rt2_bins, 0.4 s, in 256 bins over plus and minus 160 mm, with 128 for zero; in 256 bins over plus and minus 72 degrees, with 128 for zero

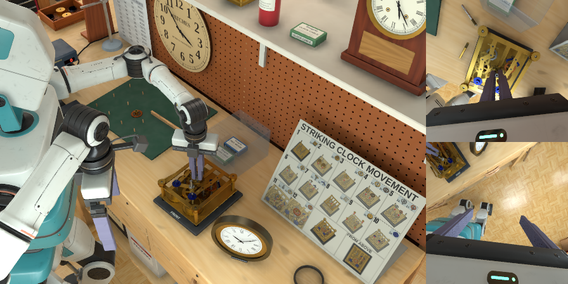R 301 -265 411, 0 0 -100, 0 -100 0, 128. L 497 90 119, 0 0 -100, 96 -29 0, 8. Base. Camera 465 -866 1199, 6 71 -70, 100 -10 -1

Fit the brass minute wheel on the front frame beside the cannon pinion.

0 128 128 128 128 128 128 0 128 128 121 128 128 128 254 128 128 128
